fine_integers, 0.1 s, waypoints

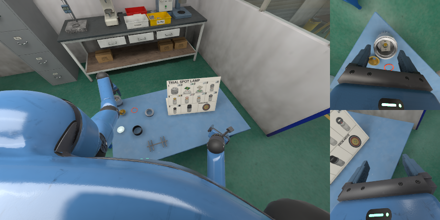R 452 -236 160, 70 -30 -64, -39 -92 0, 94. L 518 605 109, 2 2 -100, 91 -41 1, 77. Base. Camera 96 22 849, 50 16 -85, 31 -95 0
45233,-23628,15990,26523,-5366,12332,9400,51796,60473,10930,-26313,-17004,-471,7692,0,0,0

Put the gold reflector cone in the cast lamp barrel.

45191,-23597,16036,26538,-5402,12393,9400,50206,58900,11930,-25895,-16407,-2226,8292,1,19,1
